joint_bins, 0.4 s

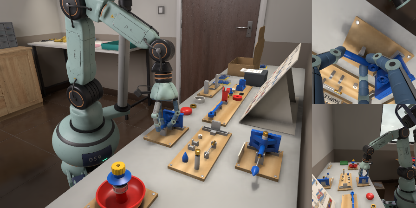R joints -31 -5 115 -19 54 -75, 382 157 829, 16 -8 -98, -43 89 -14, 32, tips 0 -45 147, 11 6 148, -12 6 147. Torso joints 23. Base. Camera 963 -249 1202, -78 50 -39, 55 84 -2

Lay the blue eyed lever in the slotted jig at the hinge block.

127 128 127 129 130 128 30 128 128 128 128 128 128 128 128 128 128 128 128 128
